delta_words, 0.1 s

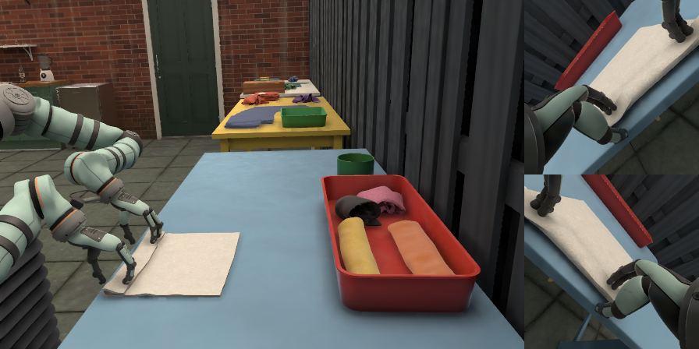R -300 409 715, 8 100 -1, 100 -8 -4, 36, tips 13 15 104, 18 64 105, 4 64 105. L -292 409 884, 8 100 0, -100 8 5, 36, tips 12 -15 104, 18 -64 106, 4 -64 105. Base. Camera 425, -1 29 96, 100 4 0

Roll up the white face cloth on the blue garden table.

R left 13 down 3 away 1 tipright 5 close 1t500500500i500500500m499500500 L left 13 down 3 away 1 tipright 5 close 1t500500500i500500499m500501500 B500500500
